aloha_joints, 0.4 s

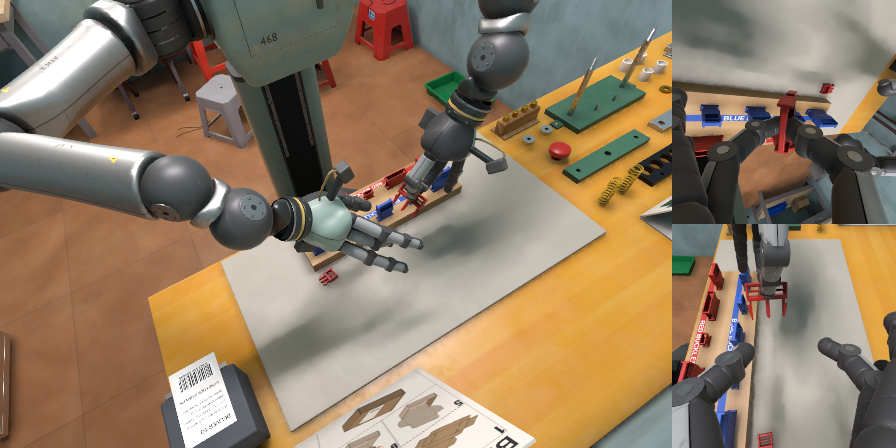R joints 90 55 -93 107 -41 28 150, 532 -68 162, 1 80 -60, 100 4 6, 57, tips 0 -36 145, 23 88 139, 0 38 147, -23 89 139. L joints 120 32 -123 108 -37 27 -80, 512 27 148, -4 -48 -88, 27 -85 45, 0, tips 0 8 143, 23 -87 141, 0 -6 146, -23 -90 139. Torso joints 659. Base. Camera 841 -244 646, -56 20 -80, 48 87 -12
[2.096, 0.551, -2.153, 1.889, -0.639, 0.468, -1.395, 0.00, 0.000, 0.008, 0.143, 0.023, -0.087, 0.141, 0.000, -0.006, 0.146, -0.023, -0.090, 0.139, 1.567, 0.958, -1.618, 1.868, -0.715, 0.492, 2.616, 0.45, 0.000, -0.036, 0.145, 0.023, 0.088, 0.139, 0.000, 0.038, 0.147, -0.023, 0.089, 0.139, 0.659, 0.000, 0.000, 0.000]

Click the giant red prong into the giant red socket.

[2.159, 0.460, -2.070, 1.990, -0.934, 0.524, -0.583, 0.00, 0.000, -0.018, 0.127, 0.023, -0.084, 0.143, 0.000, 0.037, 0.111, -0.023, -0.081, 0.144, 1.833, 0.923, -1.794, 1.941, -1.029, 0.393, 2.116, 0.39, 0.000, -0.033, 0.145, 0.023, 0.103, 0.129, 0.000, 0.033, 0.146, -0.023, 0.103, 0.129, 0.660, 0.000, 0.000, 0.000]
